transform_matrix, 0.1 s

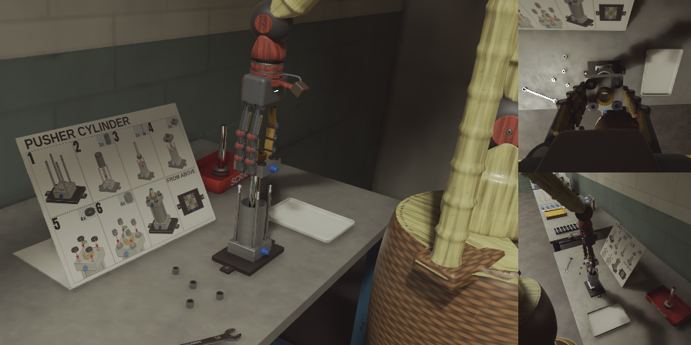R 413 241 228, 0 0 -100, 36 -93 0, 69. Base. Camera -470 909 641, 74 -56 -37, -58 -81 9
matrix: 0.932 0.364 0.004 0.413 0.364 -0.932 0.004 0.241 0.005 -0.002 -1.000 0.228; gripper: 0.069
base: 0.000 0.000 0.000

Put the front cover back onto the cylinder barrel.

matrix: 0.931 0.364 0.003 0.413 0.364 -0.931 0.003 0.242 0.004 -0.002 -1.000 0.224; gripper: 0.061
